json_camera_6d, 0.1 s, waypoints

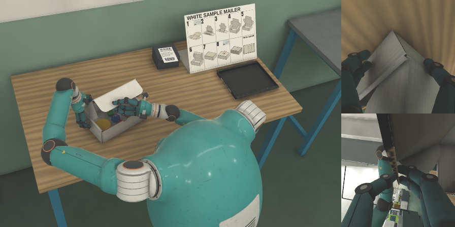R -224 -37 1524, -97 -15 -17, -23 52 82, 0, tips 0 -8 145, 12 5 146, -12 6 146. L -359 3 1644, 20 45 87, 14 -89 43, 98, tips 0 57 146, 12 -58 146, -12 -59 146. Base. Camera 2123, 10 -66 -75
{"right": {"position": [-0.224, -0.037, 1.524], "rotation": [0.037, -0.840, 0.542, -0.225, 0.521, 0.823], "gripper": 0.000, "thumb": [0.000, -0.008, 0.145], "index": [0.012, 0.005, 0.146], "middle": [-0.012, 0.006, 0.146]}, "left": {"position": [-0.359, 0.003, 1.644], "rotation": [-0.969, -0.035, 0.244, 0.142, -0.890, 0.433], "gripper": 0.098, "thumb": [0.000, 0.057, 0.146], "index": [0.012, -0.058, 0.146], "middle": [-0.012, -0.059, 0.146]}, "base": [0.000, 0.000, 0.000]}

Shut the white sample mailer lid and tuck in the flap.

{"right": {"position": [-0.223, -0.040, 1.519], "rotation": [0.031, -0.808, 0.588, -0.183, 0.574, 0.798], "gripper": 0.000, "thumb": [0.000, 0.015, 0.131], "index": [0.012, -0.011, 0.138], "middle": [-0.012, -0.011, 0.138]}, "left": {"position": [-0.358, 0.003, 1.644], "rotation": [-0.966, -0.037, 0.257, 0.150, -0.887, 0.436], "gripper": 0.096, "thumb": [0.000, 0.055, 0.146], "index": [0.012, -0.058, 0.146], "middle": [-0.012, -0.058, 0.146]}, "base": [0.000, 0.000, 0.000]}
